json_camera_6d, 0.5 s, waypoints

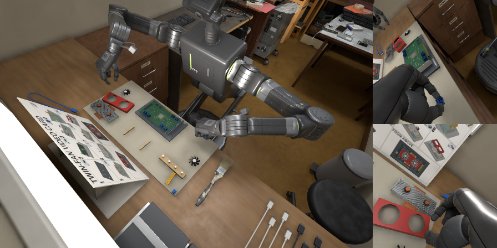R -352 -204 863, -9 58 81, -66 57 -49, 10, tips 15 29 124, 15 64 126, 6 44 74, -10 40 66, -21 39 60. L 80 50 795, -9 58 81, 72 59 -35, 1, tips 15 -35 124, 16 -59 125, 7 -44 69, -10 -40 61, -21 -40 55. Base. Camera 1531, 9 -58 -81
{"right": {"position": [-0.352, -0.204, 0.863], "rotation": [0.749, 0.574, -0.331, -0.656, 0.574, -0.489], "gripper": 0.010, "thumb": [0.015, 0.029, 0.124], "index": [0.015, 0.064, 0.126], "middle": [0.006, 0.044, 0.074], "ring": [-0.010, 0.040, 0.066], "little": [-0.021, 0.039, 0.060]}, "left": {"position": [0.080, 0.050, 0.795], "rotation": [0.686, -0.552, 0.475, 0.723, 0.595, -0.352], "gripper": 0.001, "thumb": [0.015, -0.035, 0.124], "index": [0.016, -0.059, 0.125], "middle": [0.007, -0.044, 0.069], "ring": [-0.010, -0.040, 0.061], "little": [-0.021, -0.040, 0.055]}, "base": [0.000, 0.000, 0.000]}

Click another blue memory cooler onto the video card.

{"right": {"position": [-0.352, -0.204, 0.864], "rotation": [0.749, 0.574, -0.332, -0.657, 0.578, -0.484], "gripper": 0.010, "thumb": [0.015, 0.029, 0.124], "index": [0.015, 0.064, 0.126], "middle": [0.006, 0.043, 0.074], "ring": [-0.010, 0.040, 0.066], "little": [-0.021, 0.039, 0.060]}, "left": {"position": [-0.009, -0.025, 0.827], "rotation": [0.687, -0.556, 0.468, 0.722, 0.596, -0.351], "gripper": 0.000, "thumb": [0.016, -0.049, 0.120], "index": [0.018, -0.044, 0.119], "middle": [0.007, -0.044, 0.065], "ring": [-0.010, -0.041, 0.058], "little": [-0.021, -0.041, 0.052]}, "base": [0.000, -0.001, 0.000]}
